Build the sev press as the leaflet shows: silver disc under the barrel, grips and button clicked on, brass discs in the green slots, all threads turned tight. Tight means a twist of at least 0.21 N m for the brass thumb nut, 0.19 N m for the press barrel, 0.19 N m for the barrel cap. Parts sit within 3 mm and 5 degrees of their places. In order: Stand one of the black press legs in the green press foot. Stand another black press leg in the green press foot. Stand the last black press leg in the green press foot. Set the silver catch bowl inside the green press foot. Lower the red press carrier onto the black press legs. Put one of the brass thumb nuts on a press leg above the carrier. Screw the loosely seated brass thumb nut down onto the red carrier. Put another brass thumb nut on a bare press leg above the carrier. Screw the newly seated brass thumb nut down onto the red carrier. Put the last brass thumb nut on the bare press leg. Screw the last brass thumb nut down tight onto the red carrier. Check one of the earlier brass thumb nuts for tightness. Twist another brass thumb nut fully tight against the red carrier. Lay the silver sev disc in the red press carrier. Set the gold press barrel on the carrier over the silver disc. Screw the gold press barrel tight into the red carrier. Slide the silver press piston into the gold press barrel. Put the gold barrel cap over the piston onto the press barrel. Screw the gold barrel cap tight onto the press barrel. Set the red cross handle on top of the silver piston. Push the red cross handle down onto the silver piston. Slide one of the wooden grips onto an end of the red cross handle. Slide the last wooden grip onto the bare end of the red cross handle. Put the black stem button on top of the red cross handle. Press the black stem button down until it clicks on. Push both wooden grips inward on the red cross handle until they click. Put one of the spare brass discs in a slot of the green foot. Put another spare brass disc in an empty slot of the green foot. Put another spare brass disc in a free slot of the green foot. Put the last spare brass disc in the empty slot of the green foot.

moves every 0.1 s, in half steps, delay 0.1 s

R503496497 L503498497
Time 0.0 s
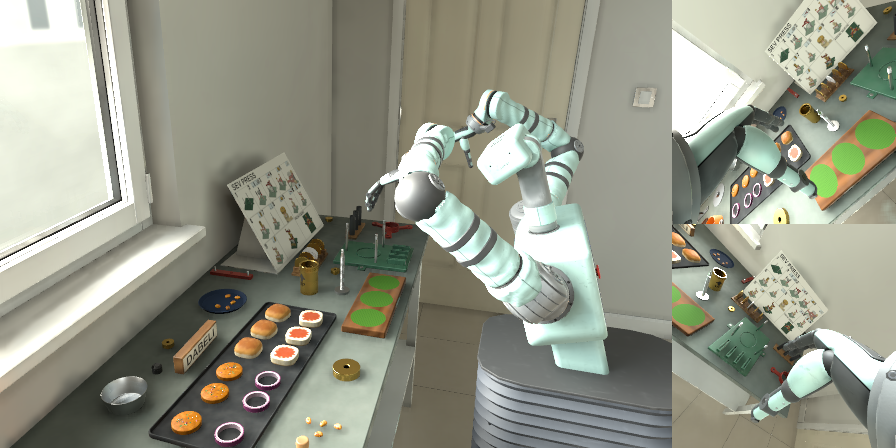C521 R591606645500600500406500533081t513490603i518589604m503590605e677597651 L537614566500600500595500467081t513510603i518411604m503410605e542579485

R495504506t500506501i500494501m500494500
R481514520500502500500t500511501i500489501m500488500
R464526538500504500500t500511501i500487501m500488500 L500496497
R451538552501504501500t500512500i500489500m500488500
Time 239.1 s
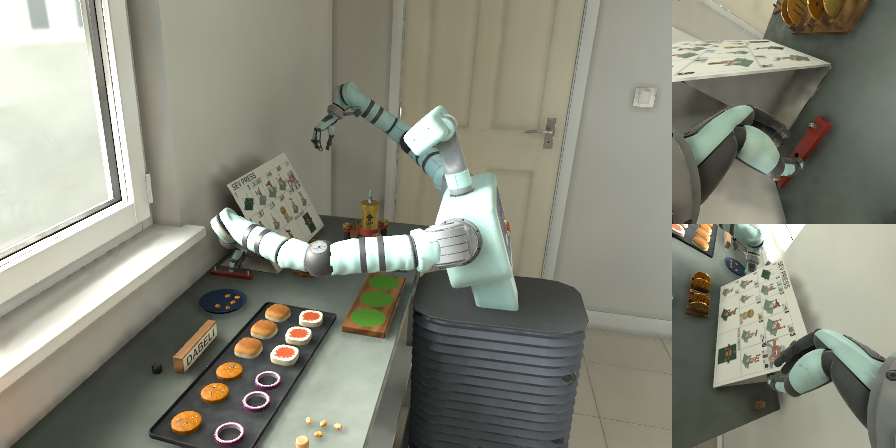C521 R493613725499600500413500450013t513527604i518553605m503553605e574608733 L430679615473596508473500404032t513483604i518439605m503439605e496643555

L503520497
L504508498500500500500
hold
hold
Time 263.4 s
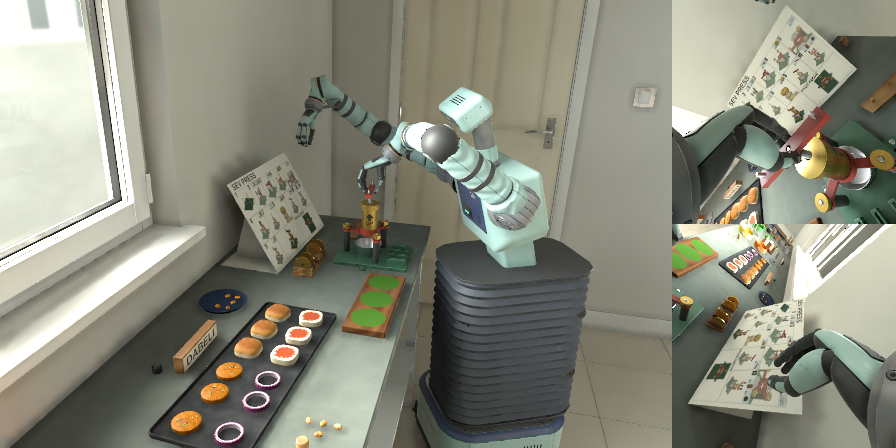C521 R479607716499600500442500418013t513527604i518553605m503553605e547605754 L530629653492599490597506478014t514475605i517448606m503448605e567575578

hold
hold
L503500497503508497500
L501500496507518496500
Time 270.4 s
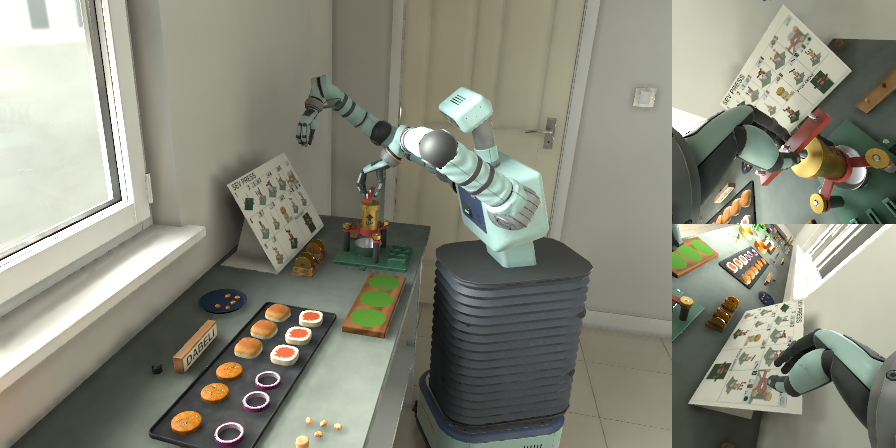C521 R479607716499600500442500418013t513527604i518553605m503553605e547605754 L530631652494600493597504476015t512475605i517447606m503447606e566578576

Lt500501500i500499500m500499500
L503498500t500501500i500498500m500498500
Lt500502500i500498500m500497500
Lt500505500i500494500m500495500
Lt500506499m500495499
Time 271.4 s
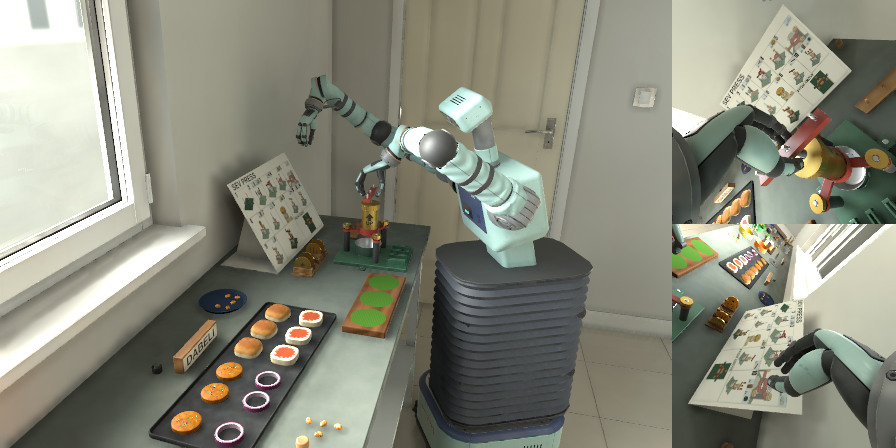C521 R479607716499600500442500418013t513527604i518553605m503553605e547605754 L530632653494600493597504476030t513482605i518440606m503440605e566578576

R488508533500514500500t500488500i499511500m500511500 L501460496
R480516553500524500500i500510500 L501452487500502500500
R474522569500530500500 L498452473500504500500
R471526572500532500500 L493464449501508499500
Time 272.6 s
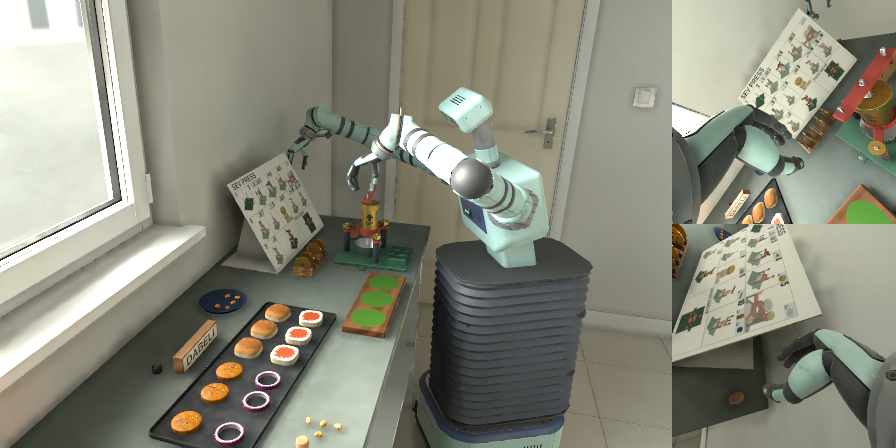C521 R468642742500600500416500446036t513515604i518564606m503563605e556621767 L522616613497600498589501454029t513482605i518440606m503439605e583591540

R497596511500506500500 L483486401500516497500
R497590509500504500500 L483486410500514497500
R497578509500504500500 L487486424501512499500
R500556508e499520499 L491490445501510499500
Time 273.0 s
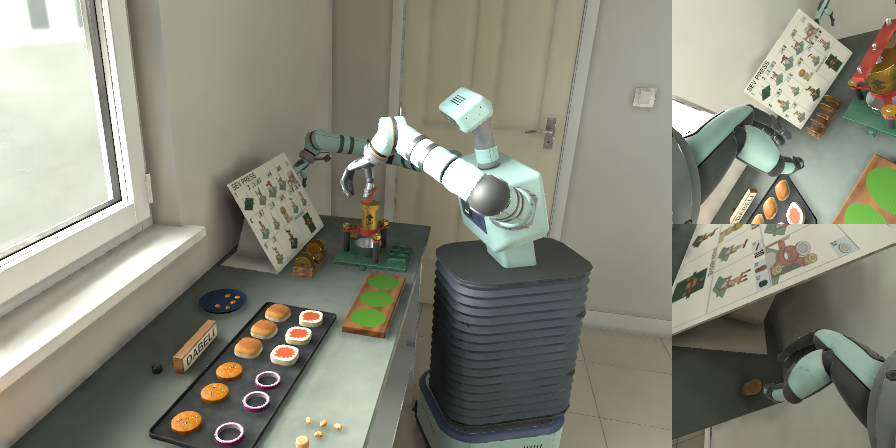C521 R467661744500600500414500449036t513515604i518564605m503563605e557628769 L518614595499600500584501445029t513482605i518440606m503439605e588595535

R502532504501502501500 L496494466500506500500
R501510501 L500496483
R503500500
hold
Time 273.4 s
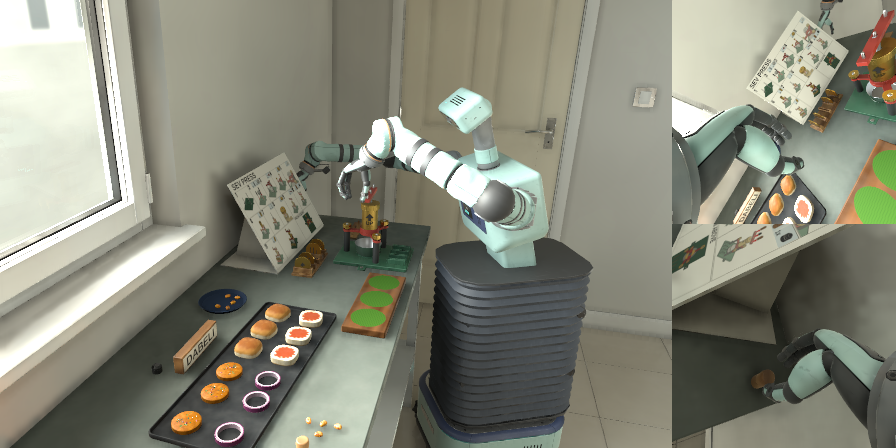C521 R466670746500600500413500450036t513515604i518564606m503563605e558631769 L516613586500600501581501441029t513482605i518440606m503439605e590597533

hold
hold
hold
R501508499499502499500
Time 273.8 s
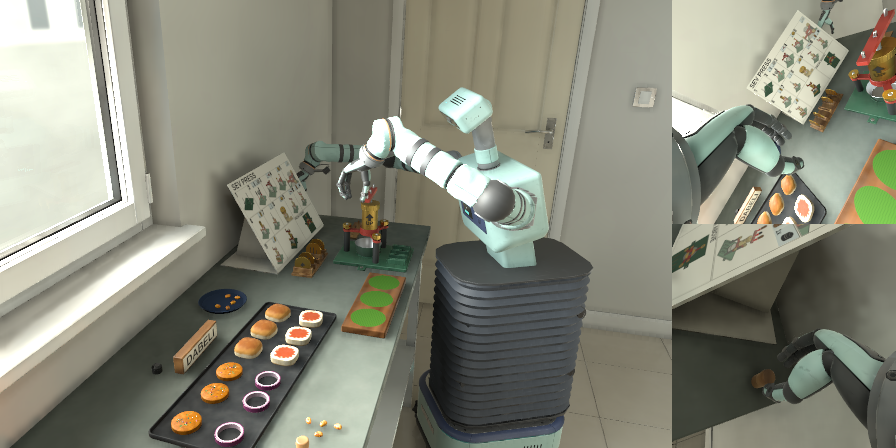C521 R466670746500600500413500450036t513515604i518564606m503563605e558631769 L516613586500600500581500441029t513482605i518440606m503439605e590596533

R500522500
R500532500
R501534499
R503528500
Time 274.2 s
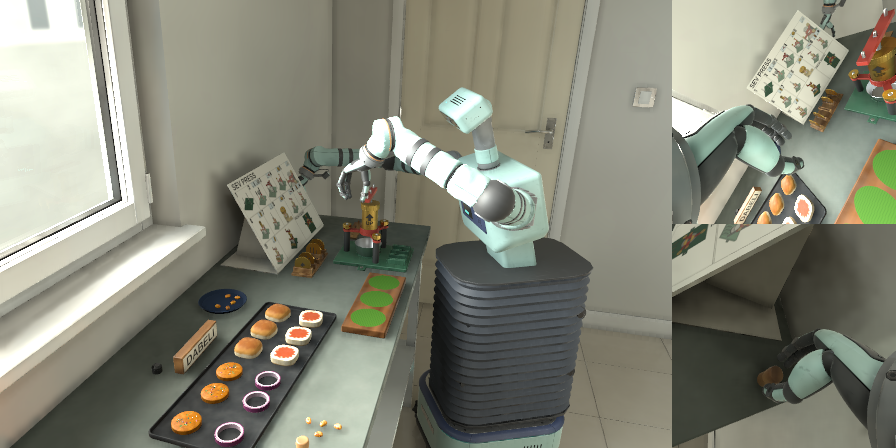C521 R466677746500600500413500451036t513515604i518564606m503563605e558634769 L516613586500600500581500441029t513482605i518440606m503439605e590596533

R504518498
hold
R501498499
Rt500503500i500497500m500497500
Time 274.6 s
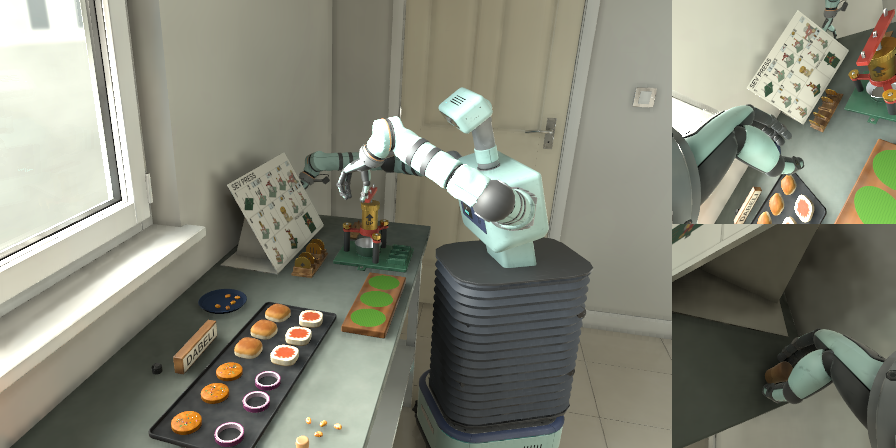C521 R466680746500600500413500451036t513515604i518564605m503563605e558635769 L516613587500600500581501441029t513482605i518440606m503439605e590596533

R503496500t500505500i500494500m500495500
Rm500495500
Rt500504500i500494500m500495500
Rt500504500i500494500m500495500
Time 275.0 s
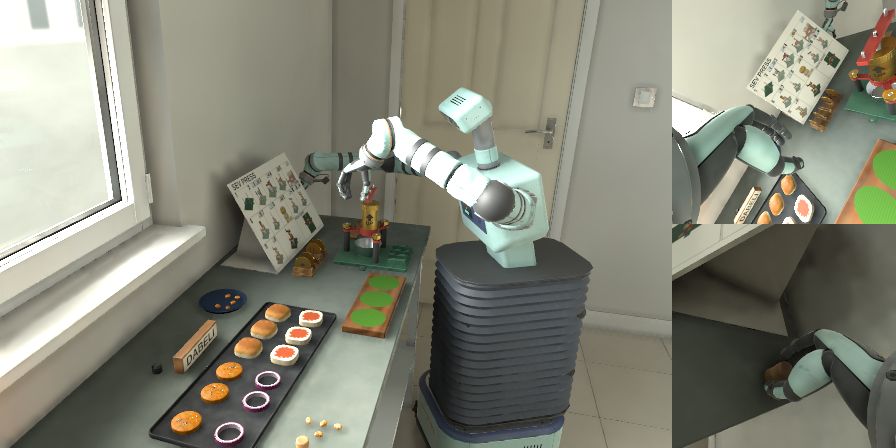C521 R466680746500600500413500451027t513519604i518558606m503559605e558635769 L516613586500600500581500441029t513482605i518440606m503439605e590596533

Ri500494500m500495500
Rt499504500i500494500m500495500
Rt499504500i500494500m500495500
Rt500499500i500499500m500495500
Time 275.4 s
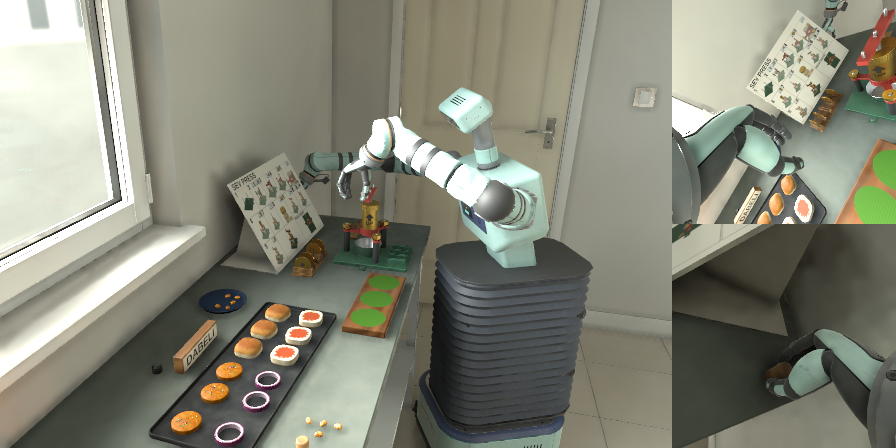C521 R466680746500600500413500451017t512522605i518551606m503552605e558635769 L516613586500600500581500441029t513482605i518440606m503439605e590596533

Rt500501500i500498499m500499500
Rt501507498i499494498m500499499
Rt501514496i499491497m500498498
Rt501513497i499492498
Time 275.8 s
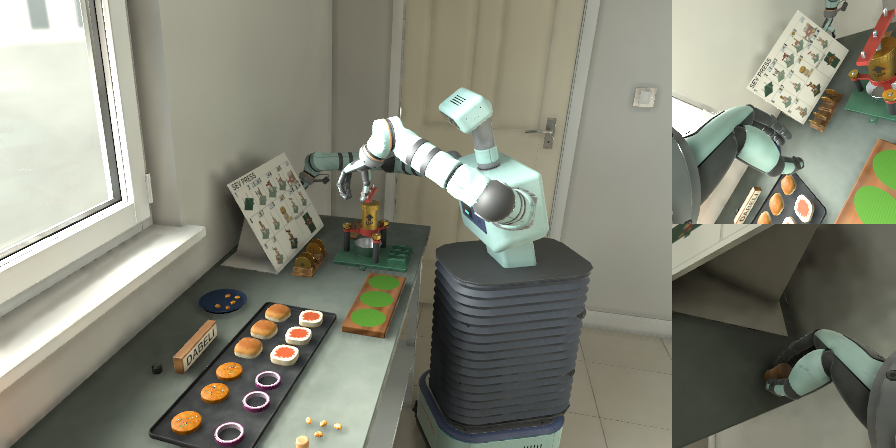C521 R466680746500600500413500451015t513523604i518550605m503551605e558635769 L516613586500600500581500441029t513482605i518440606m503439605e590596533

Rm501497498
Ri500492497m501496499
Ri500491497
Rt501512497
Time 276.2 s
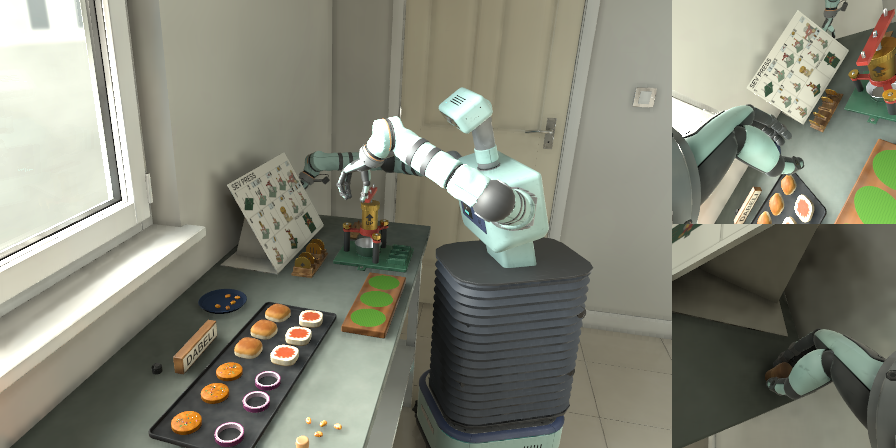C521 R466680746500600500413500451014t512523604i518550606m504551605e558635769 L516613586500600500581500441029t513482605i518440606m503439605e590596533

R503494500
R503476500t501513496
R503454497m500496498
R510428490t502514496i499491497
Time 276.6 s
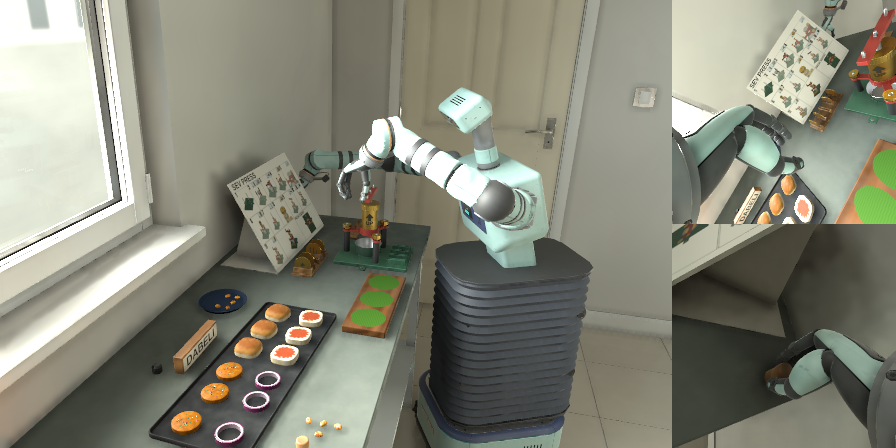C521 R466677746500600500413500451014t512524604i519550606m504551605e558634769 L516613587500600500581500441029t513482605i518440606m503439605e590597533

R515408484
R518396481t502514496i499490496m500495498
R519394480t502515496
R519394480
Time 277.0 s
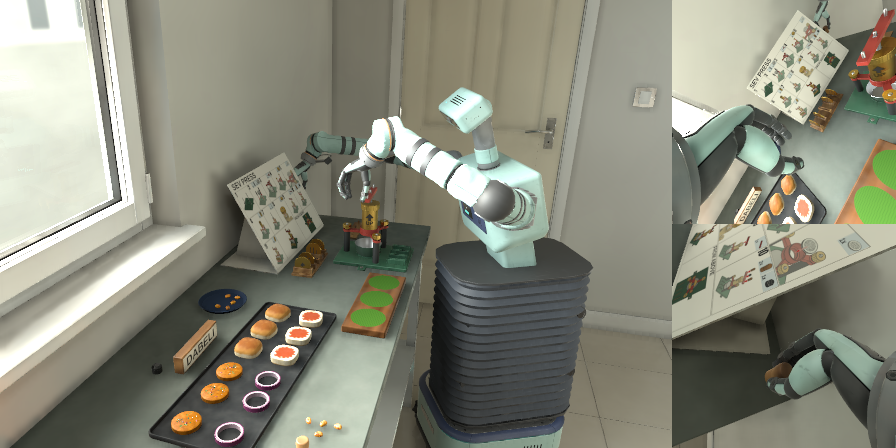C521 R469657743500600500413500451014t512524604i519549606m503551605e559626770 L516613587500600500581500441029t513482605i518440606m503439605e590596533

R521394478
R523396475
R529404467
R544428451
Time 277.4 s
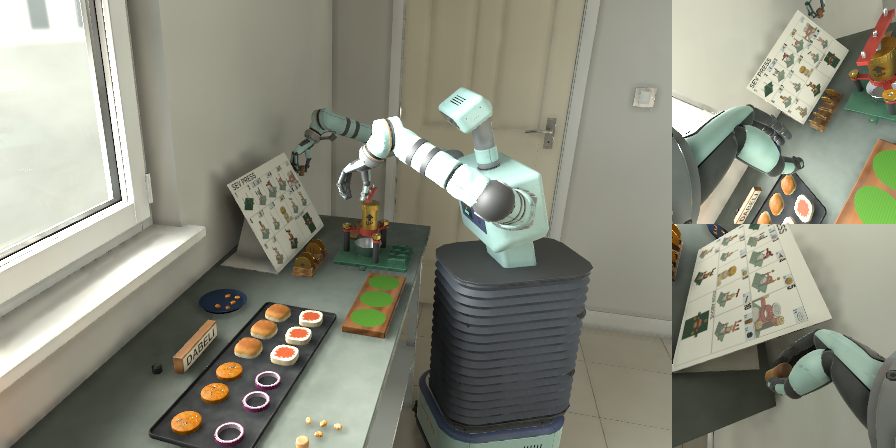C521 R474633736500600500413500451014t512524604i519549605m503551605e558616769 L516613586500600500581500441029t513482605i518440606m503439605e590596533

R558452436
R564472426
R567482420
R570488417
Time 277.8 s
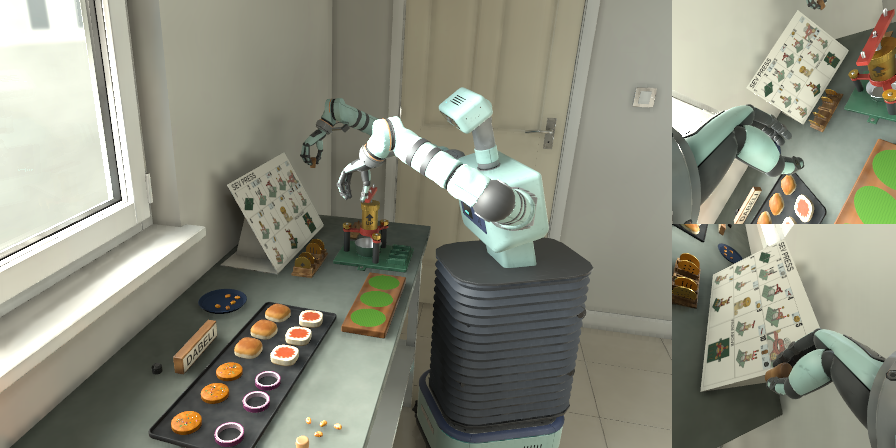C521 R487625721500600500413500452014t512524604i519549605m503551605e562611771 L516613586500600500581500441029t513482605i518440606m503439605e590596533

R573488417
R573488417
R571488416
R571488416
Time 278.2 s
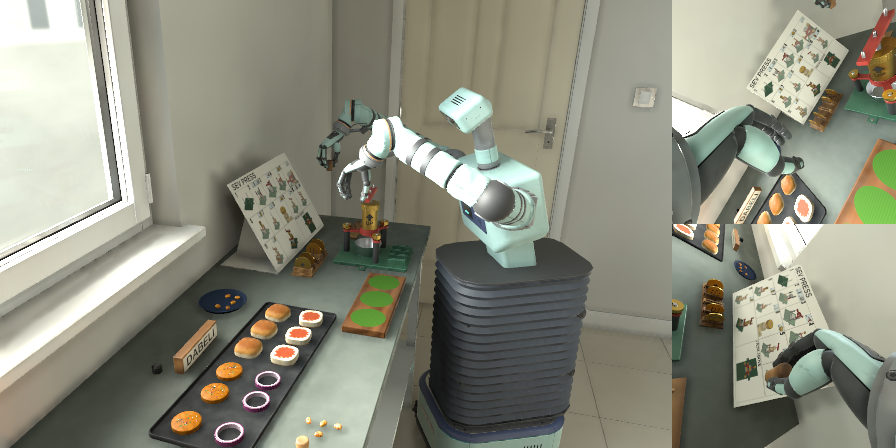C521 R502623702500600500412500452014t512524604i519549605m503551605e562608770 L516613586500600500581500441029t513482605i518440606m503439605e590596533

R571490416499498499500
R573490417
R571488419
R571486419
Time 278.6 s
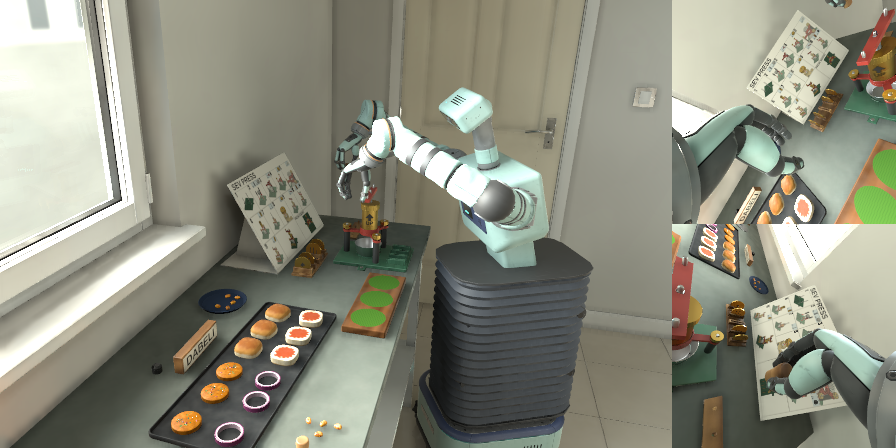C521 R515622687500600500413500451014t512524604i519549605m503551605e557606765 L516613586500600500581500441029t513482605i518440606m503439605e590596533

R571488419
R566488425
R558488433
R542492452
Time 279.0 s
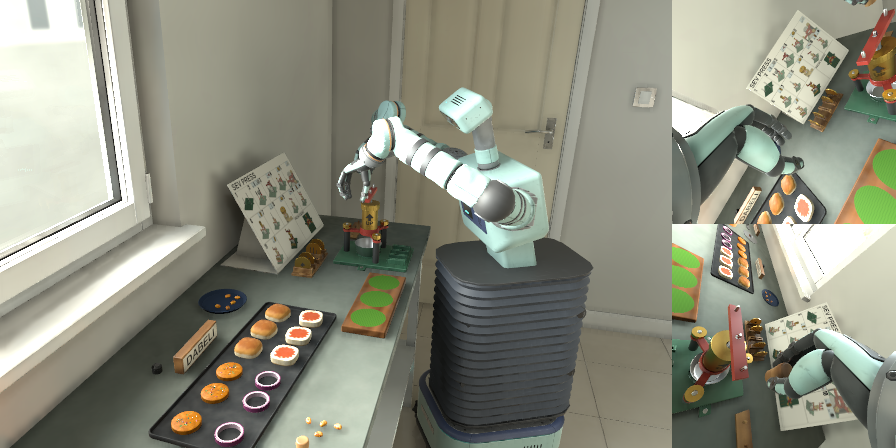C521 R530619667500600500413500451014t512524604i519549605m503551605e548597751 L516613586500600500581501441029t513482605i518440606m503439605e590596533

R526494472
R514496488
hold
Rt503515495
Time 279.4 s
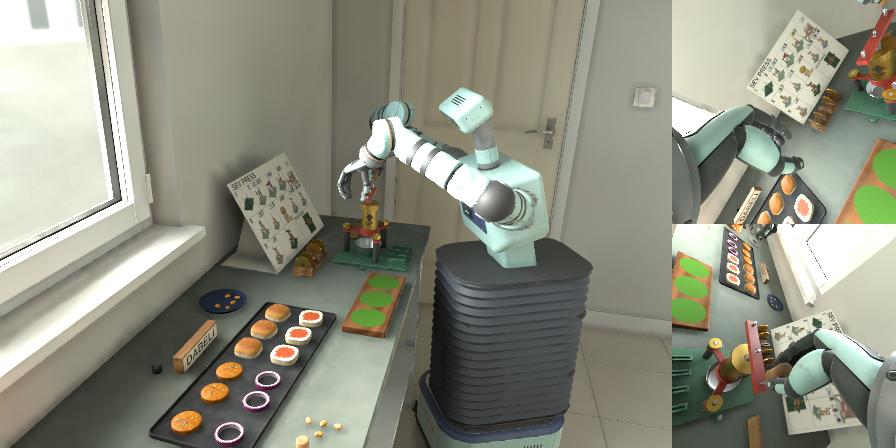C521 R534619663500600500413500451014t512524604i519549605m503551605e546594747 L516613586500600500581501441029t513482605i518440606m503439605e590596533

hold
hold
hold
R502496504
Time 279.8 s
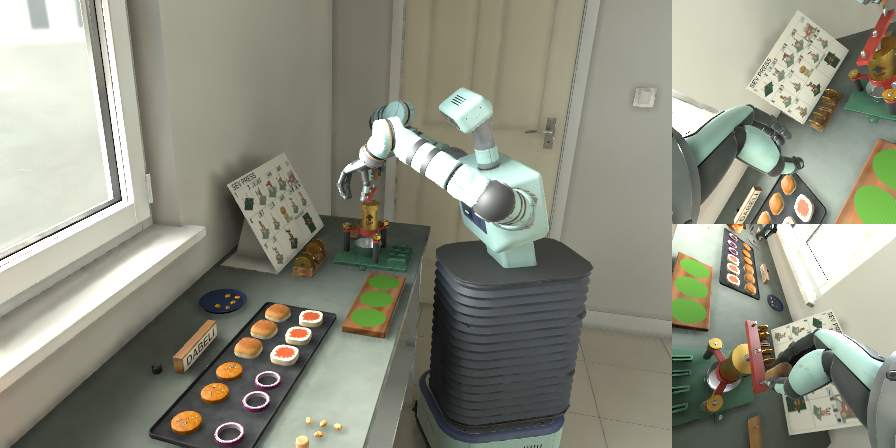C521 R534619663500600500413500451014t513524604i519550605m503551605e546594747 L516613586500600500581501441029t513482605i518440606m503439605e590596533

hold
hold
R501498501
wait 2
R503504503
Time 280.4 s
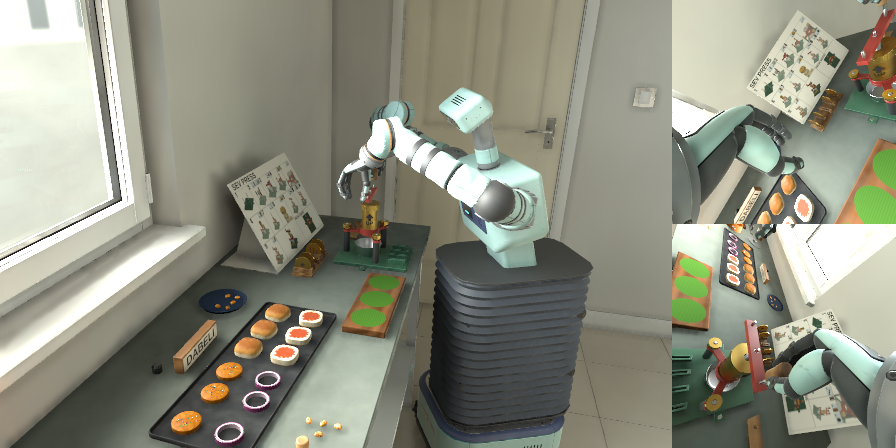C521 R534619664500600500413500451013t514524604i519550605m503551605e546594747 L516613586500600500581501441029t513482605i518440606m503439605e590596533

R502510504
R502510504
R502506504
hold
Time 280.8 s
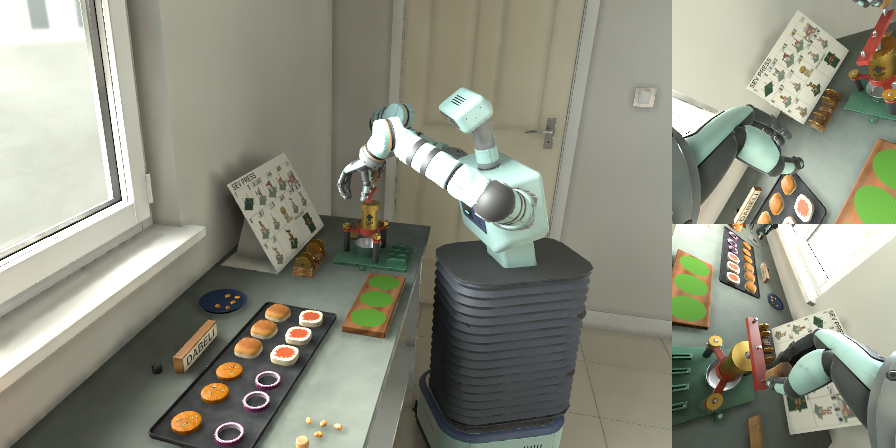C521 R533621664500600500413500451013t514524604i519550605m503551605e546596748 L516613586500600500581501441029t513482605i518440606m503439605e590597533

R503500500
R503506500
R501512501
R501516501
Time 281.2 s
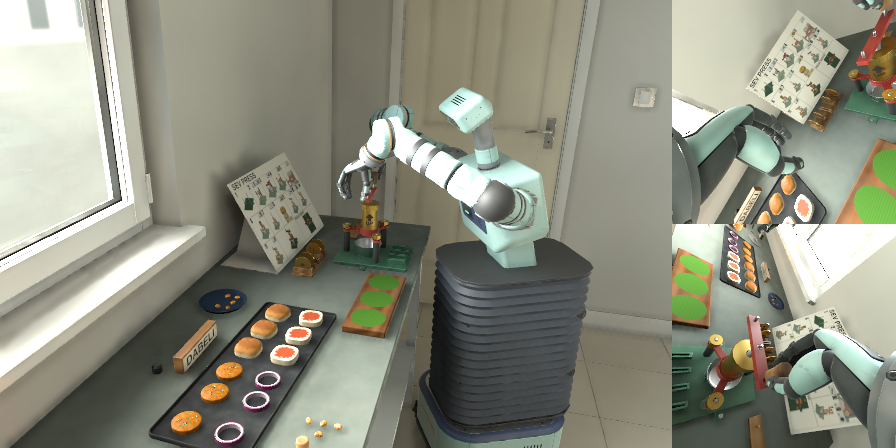C521 R534622664500600500413500451013t514524604i519550605m503551605e546596748 L516613586500600500581501441029t513482605i518440606m503439605e590596533

R501516501
R504508501
R504500501
Rt501514496
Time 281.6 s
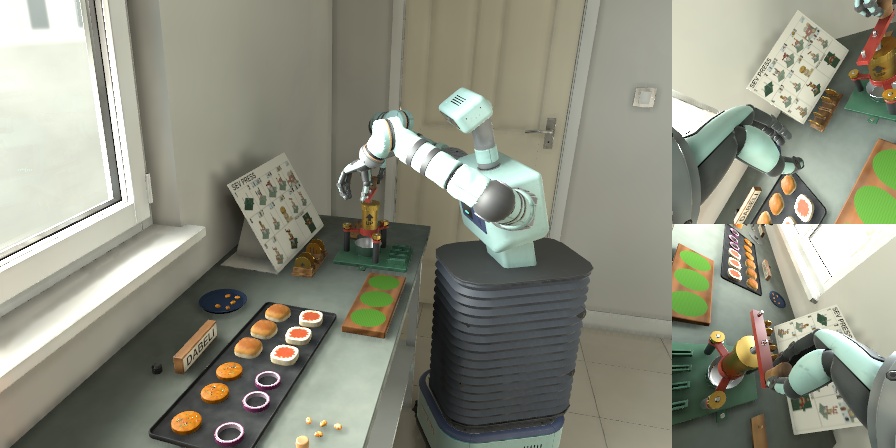C521 R533626665500600500413500451013t514524604i519550605m503551605e546598749 L516613586500600500581501441029t513482605i518440606m503439605e590596533

hold
Rt500511497i498492497m500496498
Rt500504499i499497499m500499499
Rt501500500i500501500m500501500
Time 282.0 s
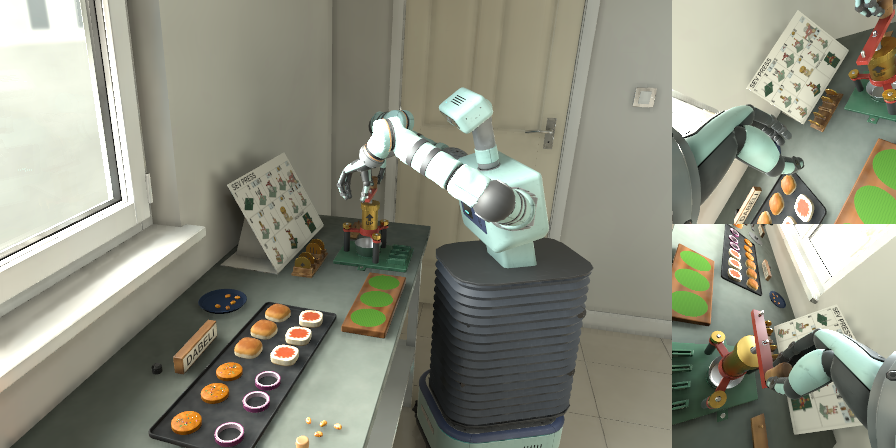C521 R534626665500600500413500451014t513524604i518550605m503551605e546598749 L516613586500600500581501441029t513482605i518440606m503439605e590596533

Rt501499500i501501500m500502500
Rt501499500i501502500m500502500
Rt500498500i500502500m500503500
Rt500495500i500507500m500507500
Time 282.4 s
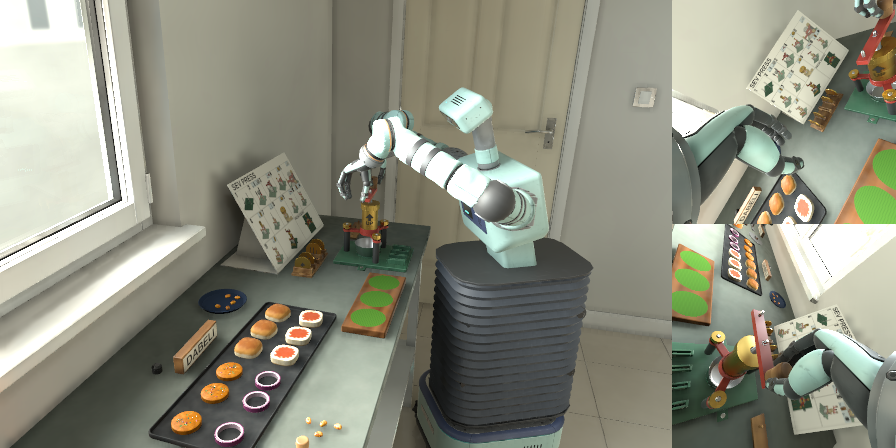C521 R534626665500600500413500451018t514522604i519552606m503553605e546598749 L516613586500600500581501441029t513482605i518440606m503439605e590596533

Rt499493500i499509500m500508500
Rt499496500
hold
hold
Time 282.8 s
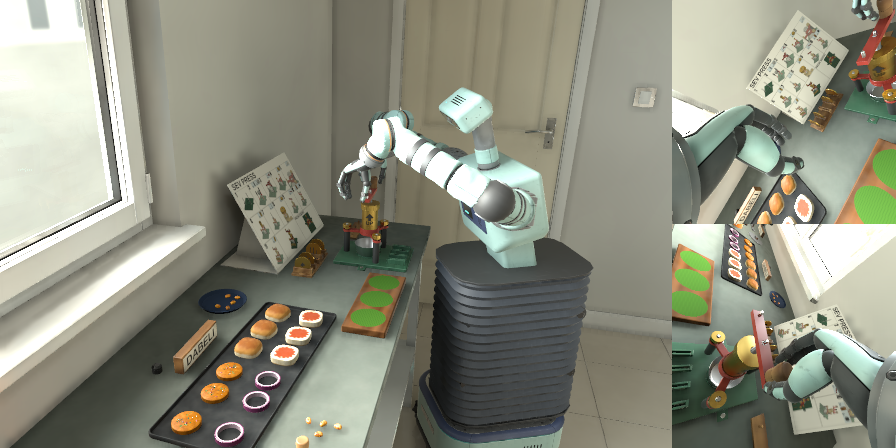C521 R534626665500600500413500451032t513516604i518561606m503561605e546598749 L516613586500600500581501441029t513482605i518440606m503439605e590596533

hold
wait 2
R501484501
R501470501t500499500i500502499m500502500
R503460500
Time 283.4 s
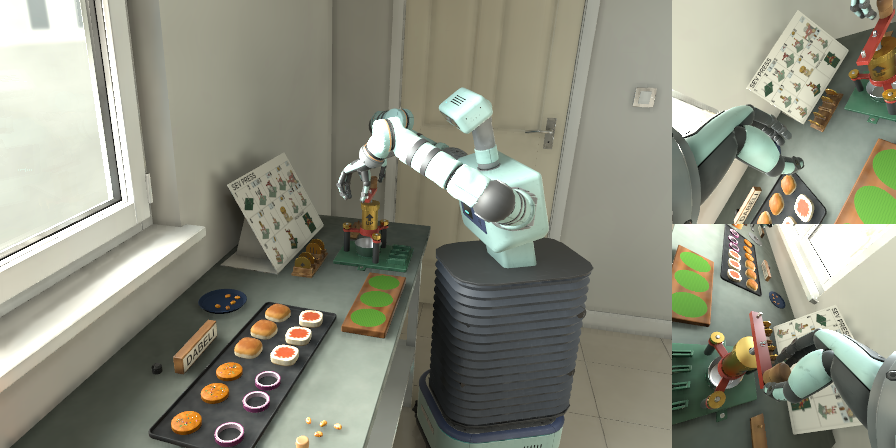C521 R533624665500600500413500451033t513516604i518562606m503562605e546597749 L516613586500600500581501441029t513482605i518440606m503439605e590597533

R503456500i500502500
R503464500t500499500
R501476501
hold
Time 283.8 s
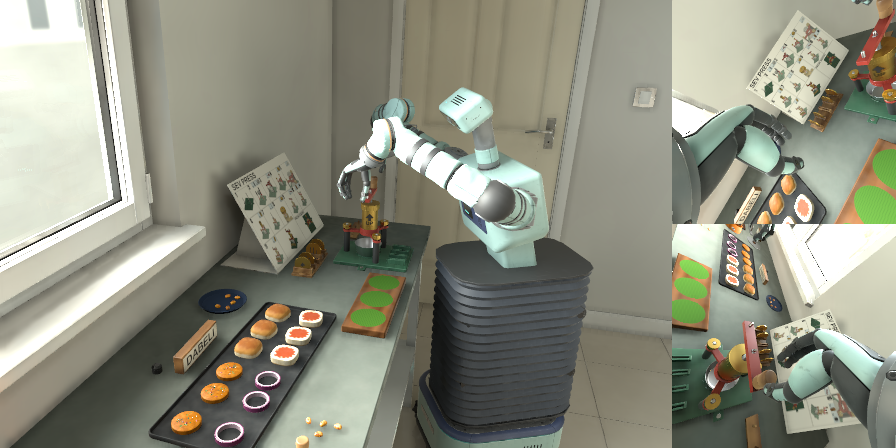C521 R533616664500600500413500451036t513515604i518564605m503563605e547593748 L516613586500600500581501441029t513482605i518440606m503439605e590596533

hold
hold
B501501500
B502505500
B504510500
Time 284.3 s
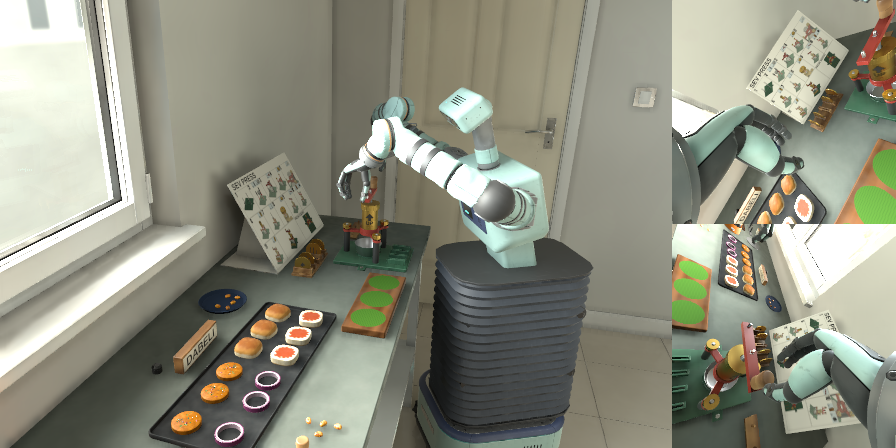C521 R533616664500600500413500451036t513515604i518564605m503563605e547593747 L516613586500600500581501441029t513482605i518440606m503439605e590596532

B506516500
B509522500
B511527500
B513532501
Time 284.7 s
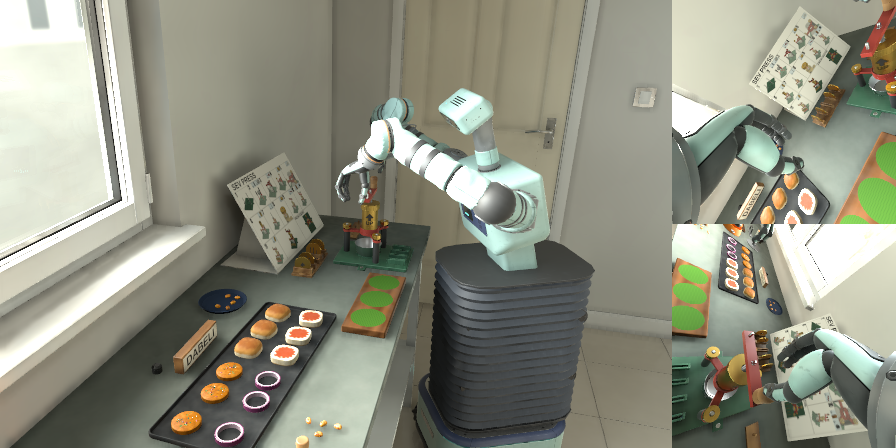C521 R532616658500600499413500451036t513515604i518564605m503563605e546593741 L514613580500600500581500441029t513482605i518440606m503439605e588597526

R503496497 B515536501
B517541500
B518545500
B520549501
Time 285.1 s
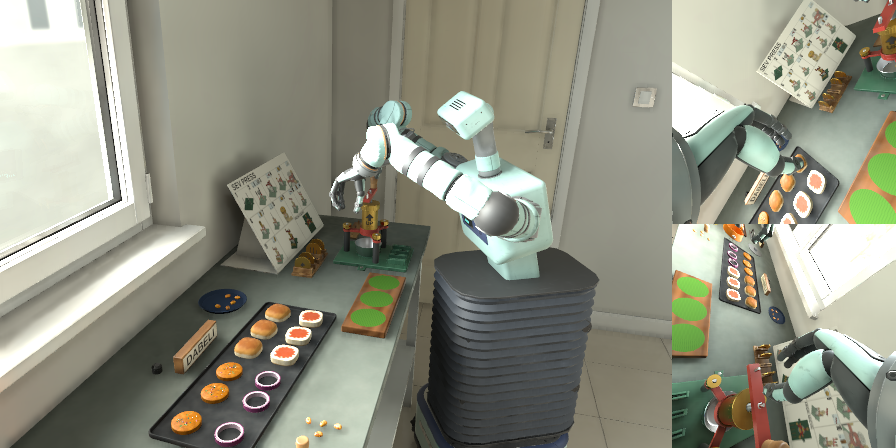C521 R528616641500600499413500451036t513515604i518564605m503563605e542593724 L511613563500600500581500442029t513482605i518440606m503439605e585597509

B522553501
B523556501
B524559500
B525561500
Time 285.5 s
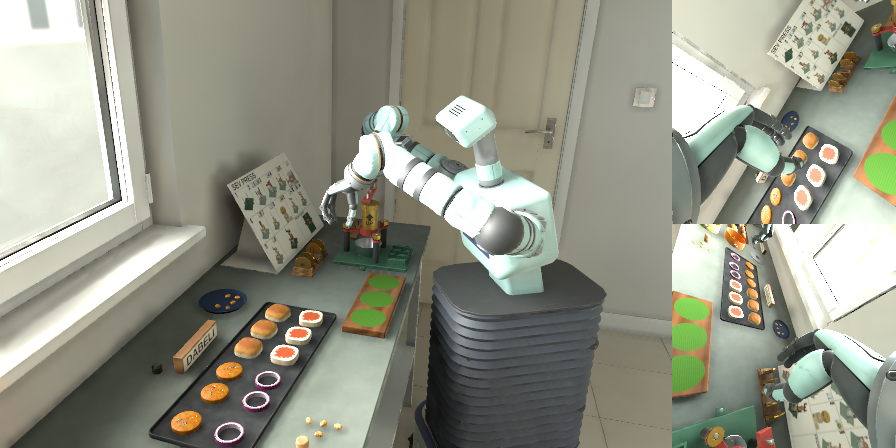C521 R522616613500600500413500451036t513515604i518564605m503563605e535593692 L504613535500600500581500442029t513482605i518440606m503439605e578597478

B526564501
B526566501
B527567501
B527567501
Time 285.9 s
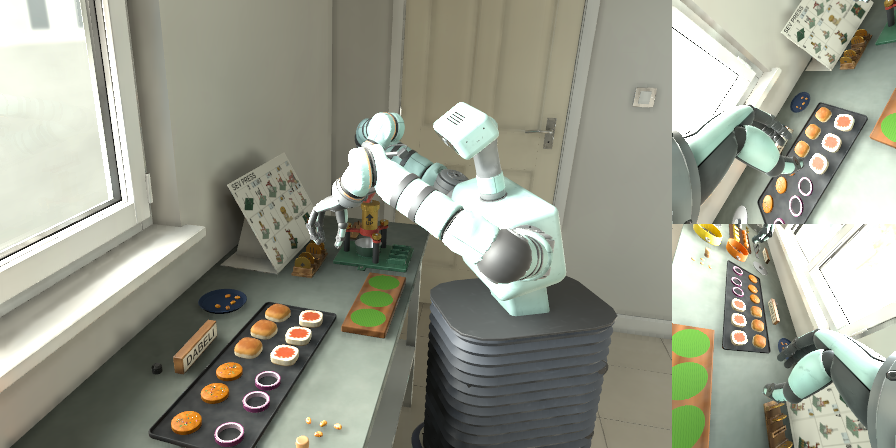C521 R515616583500600500413500450036t513515604i518564605m503563605e528593662 L498613504500600500581500442029t513482605i518440606m503439605e572597448

B528567501
B528567501
B527567500
B527566500
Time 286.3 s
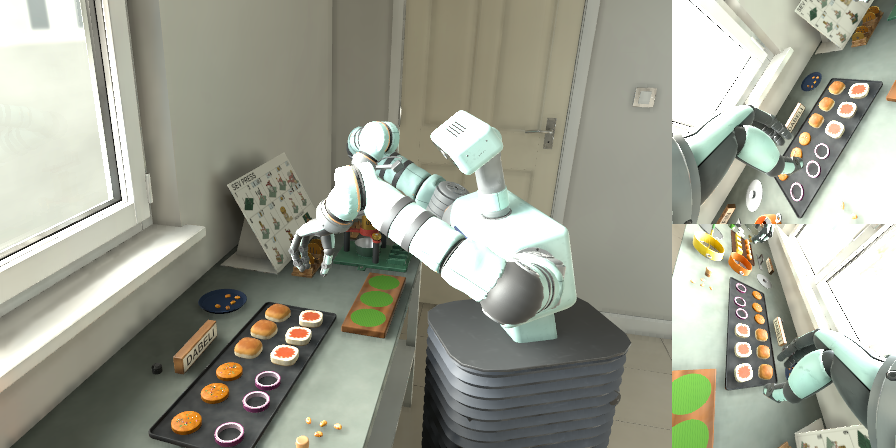C521 R509616555500600500413500450036t513515604i518564605m503563605e522593638 L492613476500600500582501442029t513482605i518440606m503439605e567596424

B526564501
B525562501
B524560501
B523557501
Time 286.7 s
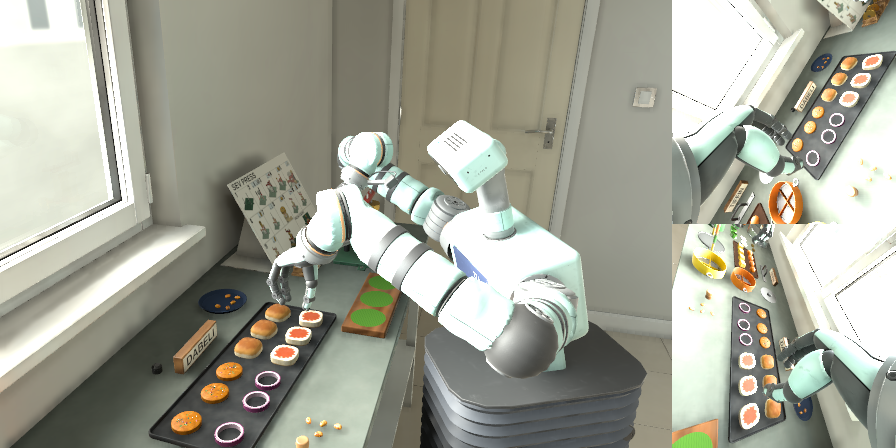C521 R502616521500600500413500450036t513515604i518564605m503563605e514593601 L485613442500600501582501442029t513482605i518440606m503439605e559596387

B522554500
B521550500
B519547501
B517543501
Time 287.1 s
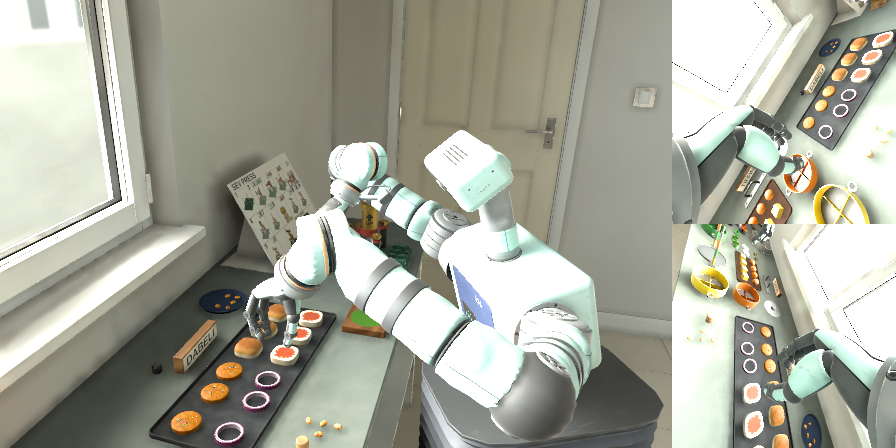C521 R496616496500600500413500450036t513515604i518564605m503563605e509593577 L480613417500600501582501442029t513482605i518440606m503439605e554596363

B516538500
B514533500
B512528500
B509523500
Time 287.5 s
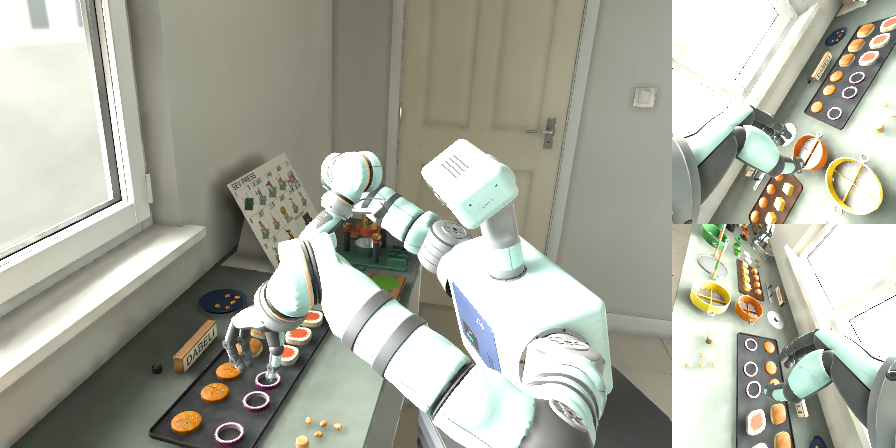C521 R493616480500600500414500450036t513515604i518564605m503563605e506593564 L477613402500600501582501442029t513482605i518440606m503439605e551596350

B507518500
B505513500
B503507500
hold
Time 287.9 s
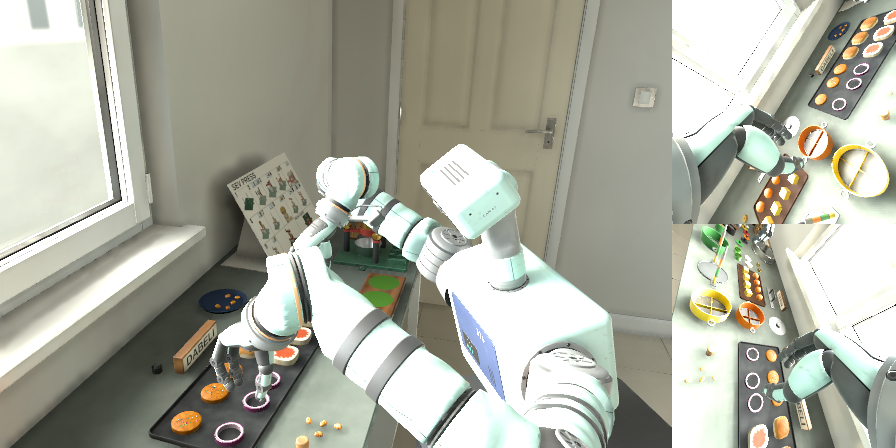C521 R491616471500600500414500450036t513515604i518564605m503563605e504593555 L475613393500600501582501442029t513482605i518440606m503439605e550596341

hold
hold
hold
hold
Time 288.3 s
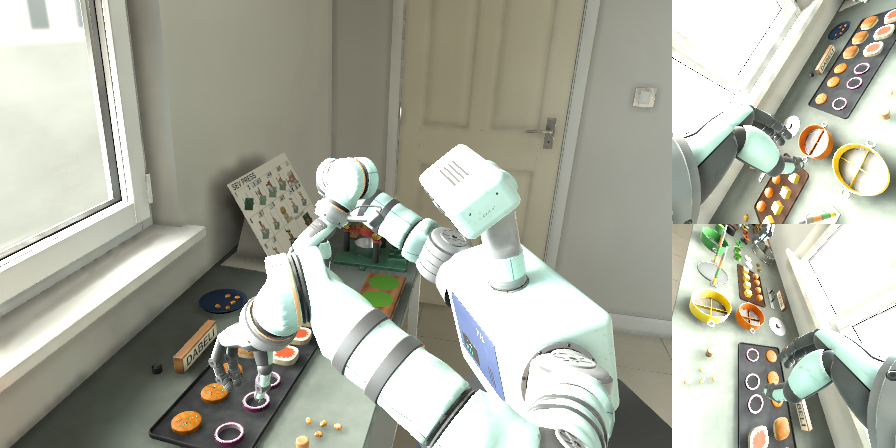C521 R491616472500600500414500450036t513515604i518564605m503563605e504593555 L475613393500600500582501442029t513482605i518440606m503439605e549596341

hold
hold
hold
R503514491500496500500
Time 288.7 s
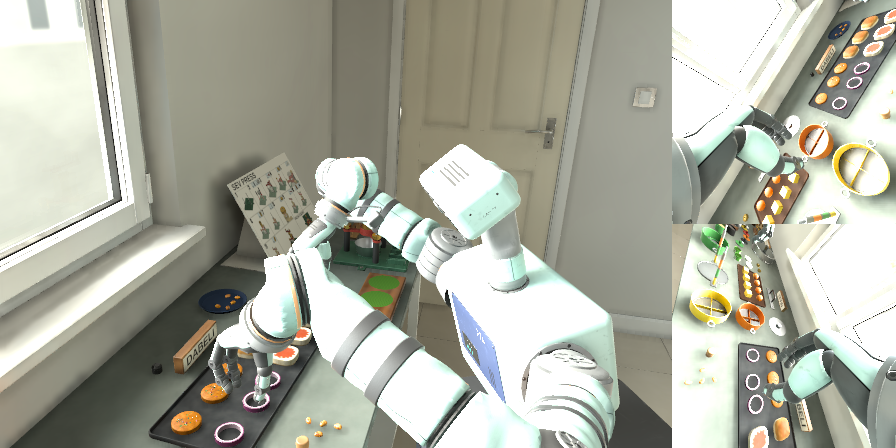C521 R491616471500600500414500450036t513515604i518564605m503563605e504593555 L474613393500600500582501442029t513482605i518440606m503439605e549597341

R501534479500490500500
R498556465500484500500
R497572453500480500500
R497582448499476501500
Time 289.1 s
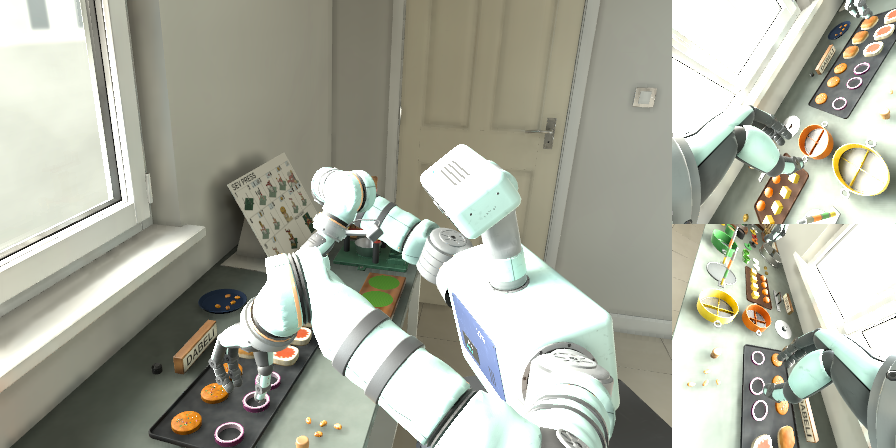C521 R491625465500600500418501442036t513515604i518564605m503564605e498600550 L475613393500600500582501442029t513482605i518440606m503439605e549597341

R496586446499476501500
R497588448500476500500e465590459
R498586446500476500500
R497588445499476501500
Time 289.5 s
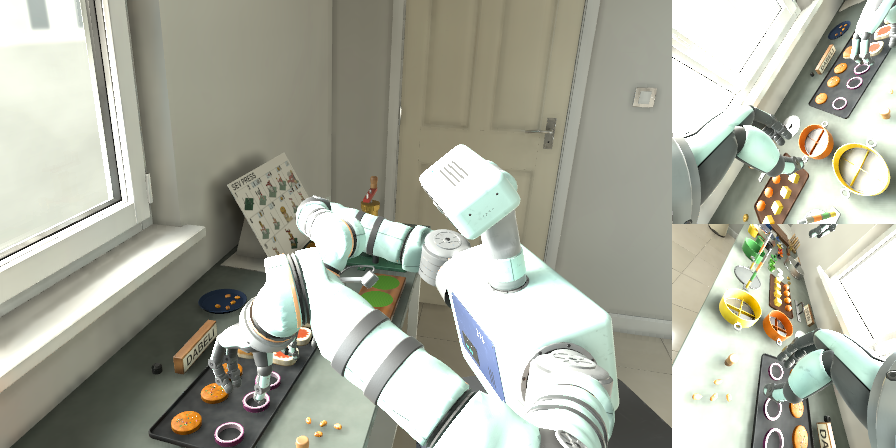C521 R489645453501600501430501428036t513515604i518564605m503564605e490618540 L475613393500600500582501442029t513482605i518440606m503439605e549597341

R497586445499476501500
R497580451499478501500
R496570458499480501500
R498550470499484501500
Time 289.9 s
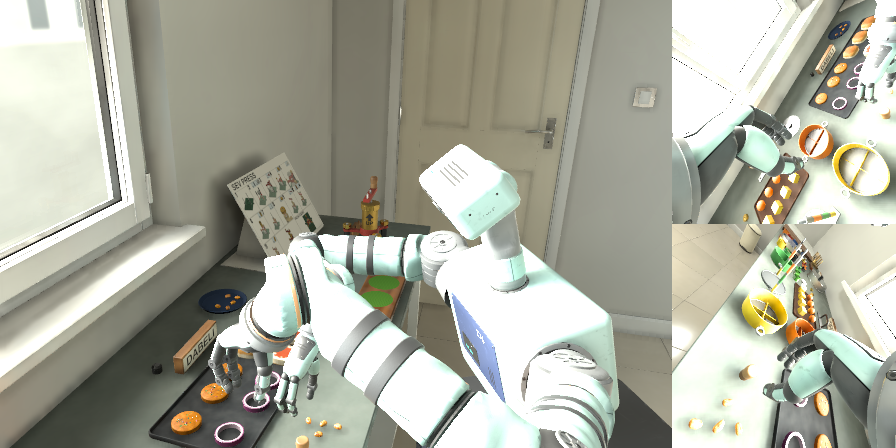C521 R488664441500600500444501417036t513515604i518564605m503564605e489634532 L475613393500600500582501442029t513482605i518440606m503439605e549596341

R501530482499490501500
R501512493
R500502500
hold
